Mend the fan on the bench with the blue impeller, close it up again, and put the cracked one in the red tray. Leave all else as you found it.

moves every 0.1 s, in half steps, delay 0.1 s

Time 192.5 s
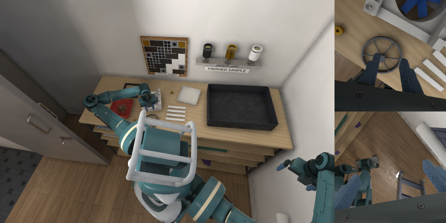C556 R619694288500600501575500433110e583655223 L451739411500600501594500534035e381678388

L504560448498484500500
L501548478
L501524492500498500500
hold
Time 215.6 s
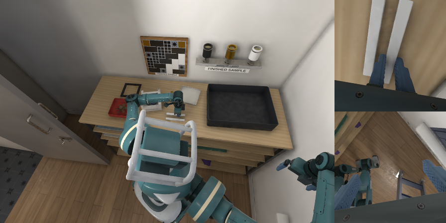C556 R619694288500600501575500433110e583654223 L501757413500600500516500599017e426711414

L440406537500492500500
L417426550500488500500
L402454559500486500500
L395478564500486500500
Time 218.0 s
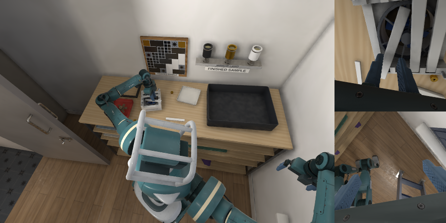C556 R619694288500600501575500433110e583654223 L458739438517597485528510595025e390691399

L502500500498504498500
hold
hold
L500508498500500498500
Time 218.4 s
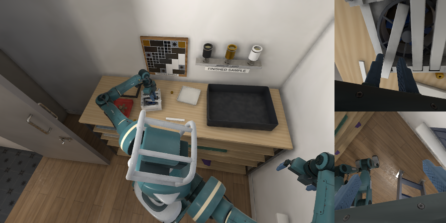C556 R619694288500600501575500433110e583654223 L458739438519597482534511594025e390691399

L503516494
L503520494
L503516496
L502512498
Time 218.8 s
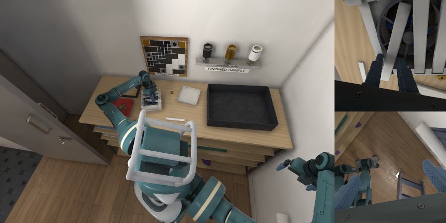C556 R619694288500600501575500433110e583654223 L459742437520596482534510594025e390691399

L502508498
L502506500
hold
hold
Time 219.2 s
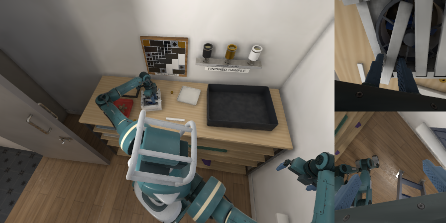C556 R619694288500600501575500433110e583654223 L459744437520596482534510594025e390691399

L500500500500502500475
hold
hold
L500500500
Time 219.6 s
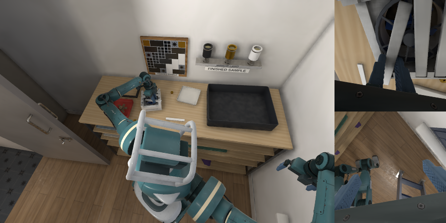C556 R619694288500600501575500433110e583654223 L459744437519596482534510593018e390691399

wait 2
L500496498502500500500
L501490496504498503500
L502484498507492509500
L504482501511484518500
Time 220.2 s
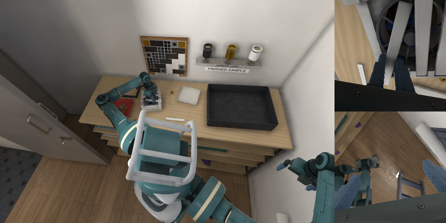C556 R619694288500600501575500433110e583654223 L459743437519597483534509594017e390691399

L504484503515478523500
L501486506517472523500
L490490513513468520500
L481494519510464514500
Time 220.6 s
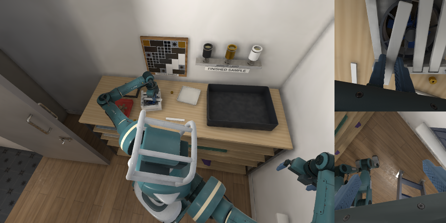C556 R619694288500600501575500433110e583654223 L459740437507600495519504598017e392692401

L477502521505468507500
L477506519504474503500
L486508510
L495508503500496500500
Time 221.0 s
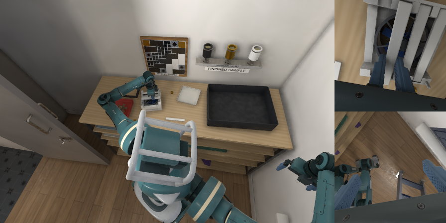C556 R619694288500600501575500433110e583654223 L455740441500600500496500600017e392692401

hold
hold
hold
L499502504514500504500
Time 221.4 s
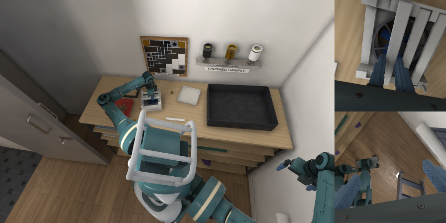C556 R619694288500600501575500433110e583654223 L455741442500600500494500600017e391692400

L499504506525500508500
L497504504525500508500
L500504502517500505500
L502504500
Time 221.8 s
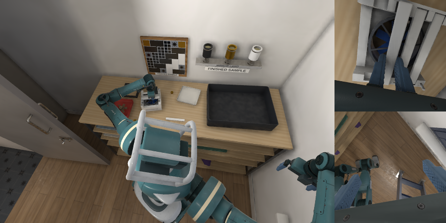C556 R619694288500600501575500433110e583654223 L455741442496599513494487599017e390691399

L504502501
L504502501501500496500
L502502500501500492500
L501502496
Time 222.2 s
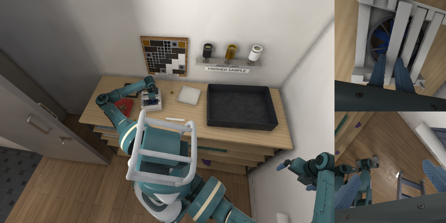C556 R619694288500600501575500433110e583654223 L455742442496598517494483598017e390691399

L501502494
L501502496494500499500
L500504498486500500500
L500506498480500499500
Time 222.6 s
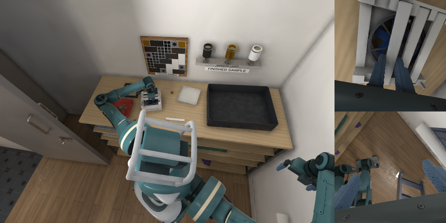C556 R619694288500600501575500433110e583654223 L455742442499599516494484598017e389690398

L500508498478500499500
L498508500482500499500
L498508500488500498500
hold
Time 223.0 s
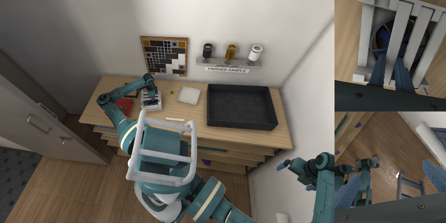C556 R619694288500600501575500433110e583654223 L455744442500600502494498600017e391692400

L500502500
L500502500500500500500
hold
L500502500500500500510
L500502500500500500503
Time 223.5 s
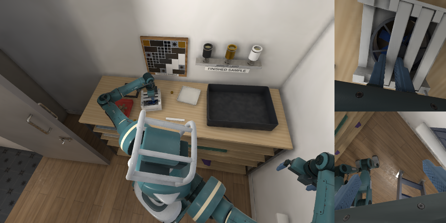C556 R619694288500600501575500433110e583654223 L455744442500600500494500600017e392692400

L500498500
L500478500
L505458497
L521460483500502500500
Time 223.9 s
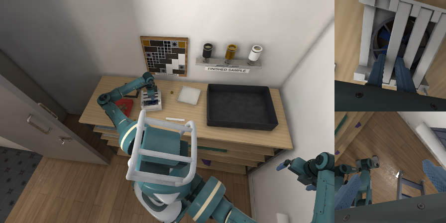C556 R619694288500600501575500433110e583654223 L455741442500600500494500600020e392692401

L544476466500506500500
L567496446500510500500
L584508432500512500507
L591518425500512500500e552530532
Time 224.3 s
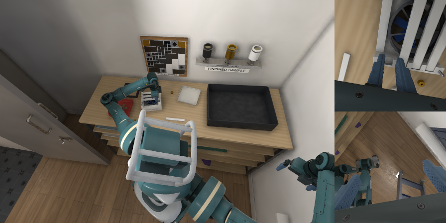C556 R619694288500600501575500433110e583654223 L465737433500600500499500600020e395694403

L593524425500512500500e561532534
L591528425498512500500
L590532427498512500500
L588536429500512500500
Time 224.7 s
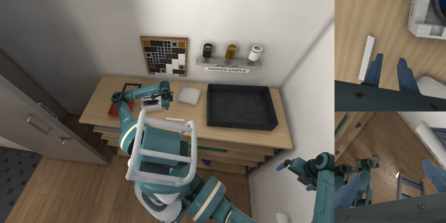C556 R619694288500600500575500433110e583654223 L484742418500600500507500600027e408701410

L582540432500512500500
L561544447500510500500
L540544466
L519528485
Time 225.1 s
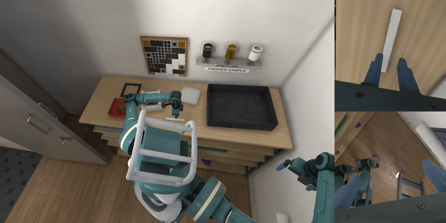C556 R619694288500600501575500433110e583654223 L499751405500600501515500599027e424710414

hold
hold
hold
hold
L500518500
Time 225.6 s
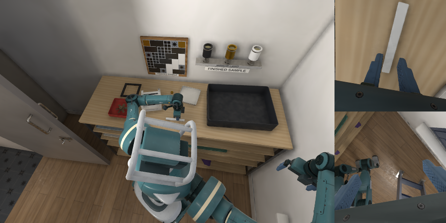C556 R619694288500600501575500433110e583654223 L500753404500600500515500599027e427712414

L500534500500502500500
L500540502
L500534502
L500522500
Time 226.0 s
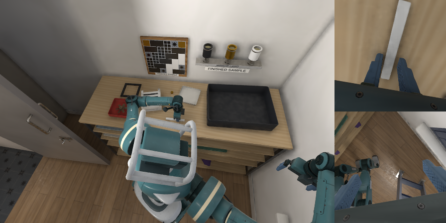C556 R619694288500600501575500433110e583654223 L500759404500600500516500599027e426714413

L500512500500500500473
hold
L500502500
hold
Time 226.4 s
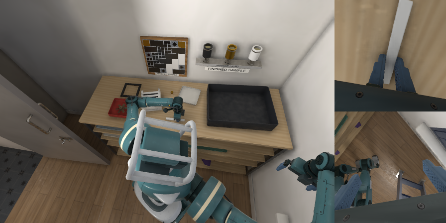C556 R619694288500600501575500433110e583654223 L500762404500600500516500599018e426715413

hold
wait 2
L493482505
L482460511500498500500
L459442528500494498500
